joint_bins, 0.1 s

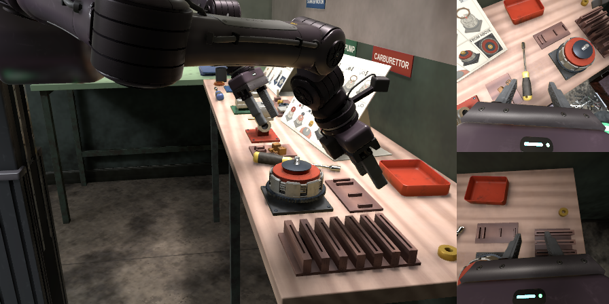R joints 68 57 -78 96 -52 -29 -68, 625 -267 82, 55 3 -83, 6 -100 0, 48. L joints 97 43 -112 118 -44 -23 -59, 507 61 104, 44 -31 -84, -58 -81 0, 66. Torso joints 786. Base. Camera 284 -906 388, 12 93 -36, 99 -13 -1

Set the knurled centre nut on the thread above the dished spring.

130 125 124 113 134 131 126 112 128 128 128 128 128 128 128 153 128 128 128 128
